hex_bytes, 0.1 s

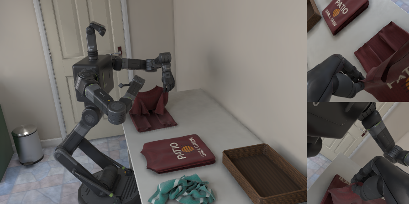R -180 667 1787, -9 92 38, -21 -39 90, 0, tips 14 38 124, 23 51 126, 2 49 126, -12 47 121, -27 88 110. L 38 667 1840, -9 92 38, -20 -39 90, 0, tips 15 -37 125, 23 -51 126, 4 -52 126, -12 -47 122, -27 -49 109. Base. Camera 1667, -2 38 93, 100 7 0

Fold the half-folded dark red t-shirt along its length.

7FE77E8347CB807803FFF8008008008008008008008008008008008008008008007FE77E82E7CD802808FFF800800800800800800800800800800800800800800800800800800
